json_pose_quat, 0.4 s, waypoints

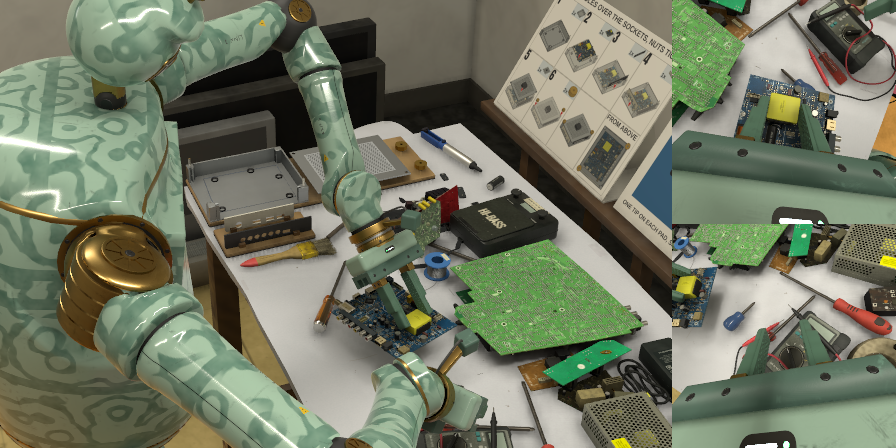R 504 -110 103, 52 53 -67, 71 -71 0, 40. L 479 105 90, 37 -57 -73, -84 -54 -1, 37. Base. Camera 159 -1186 1159, 13 82 -56, 99 -15 0
{"right": {"position": [0.504, -0.110, 0.103], "rotation": [0.157, -0.843, -0.351, -0.376], "gripper": 0.040}, "left": {"position": [0.479, 0.105, 0.090], "rotation": [0.172, 0.817, -0.446, 0.322], "gripper": 0.037}, "base": [0.000, 0.000, 0.000]}

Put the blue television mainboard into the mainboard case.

{"left": {"position": [0.441, 0.093, 0.095], "rotation": [0.089, 0.903, -0.232, 0.351], "gripper": 0.000}}
